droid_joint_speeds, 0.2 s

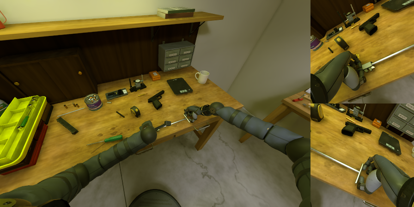R joints 57 47 -78 81 79 -35 9, 591 -194 -4, -11 23 -97, 90 43 0, 11, tips 15 28 106, 17 66 108, 6 43 74, -10 41 66, -21 39 59. L joints 23 17 -56 108 -7 -91 87, 479 39 -6, 11 -20 -97, -89 -46 0, 1, tips 16 -36 105, 18 -59 106, 6 -45 62, -10 -42 56, -22 -42 51. Torso joints 801. Head 3 46. Camera 128 3 614, 69 4 -72, 5 -100 0

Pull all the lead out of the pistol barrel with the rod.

[-0.04, -0.07, -0.03, 0.20, -0.35, 0.00, 0.39, 0.87, 0.005, 0.000, -0.008, 0.000, 0.000, 0.000, 0.000, 0.000, 0.000, 0.000, 0.000, 0.000, 0.000, 0.000, 0.000, -0.01, 0.02, 0.01, 0.02, 0.01, 0.00, -0.01, 1.00, 0.000, 0.000, 0.000, 0.000, 0.000, 0.000, 0.000, 0.000, 0.000, 0.000, 0.000, 0.000, 0.000, 0.000, 0.000, 0.000, 0.00, 0.00]
